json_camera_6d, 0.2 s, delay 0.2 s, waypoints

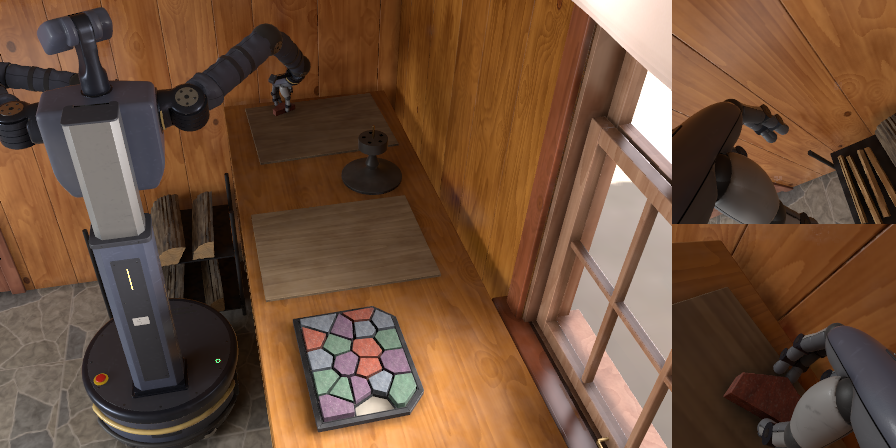R -195 -436 2522, 1 76 64, -60 -51 62, 45, tips 15 16 124, 23 76 126, 6 75 125, -10 40 66, -21 39 60. L -776 -329 2251, 0 77 64, 34 60 -72, 85, tips 15 3 125, 24 -97 125, 6 -97 126, -10 -40 66, -21 -39 59. Base. Camera 2143, 0 -76 -64
{"right": {"position": [-0.195, -0.436, 2.522], "rotation": [-0.802, 0.389, -0.453, -0.598, -0.514, 0.616], "gripper": 0.045, "thumb": [0.015, 0.016, 0.124], "index": [0.023, 0.076, 0.126], "middle": [0.006, 0.075, 0.125], "ring": [-0.010, 0.040, 0.066], "little": [-0.021, 0.039, 0.060]}, "left": {"position": [-0.776, -0.329, 2.251], "rotation": [0.940, -0.218, 0.261, 0.340, 0.605, -0.720], "gripper": 0.085, "thumb": [0.015, 0.003, 0.125], "index": [0.024, -0.097, 0.125], "middle": [0.006, -0.097, 0.126], "ring": [-0.010, -0.040, 0.066], "little": [-0.021, -0.039, 0.059]}, "base": [0.000, 0.000, 0.000]}

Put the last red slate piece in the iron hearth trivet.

{"right": {"position": [-0.195, -0.436, 2.523], "rotation": [-0.809, 0.382, -0.447, -0.588, -0.520, 0.619], "gripper": 0.038, "thumb": [0.015, 0.017, 0.125], "index": [0.023, 0.066, 0.126], "middle": [0.006, 0.074, 0.125], "ring": [-0.010, 0.040, 0.065], "little": [-0.022, 0.039, 0.059]}, "left": {"position": [-0.776, -0.329, 2.251], "rotation": [0.939, -0.224, 0.261, 0.344, 0.606, -0.717], "gripper": 0.085, "thumb": [0.016, 0.004, 0.124], "index": [0.024, -0.097, 0.125], "middle": [0.006, -0.097, 0.126], "ring": [-0.010, -0.040, 0.066], "little": [-0.021, -0.039, 0.059]}, "base": [-0.001, 0.000, 0.000]}
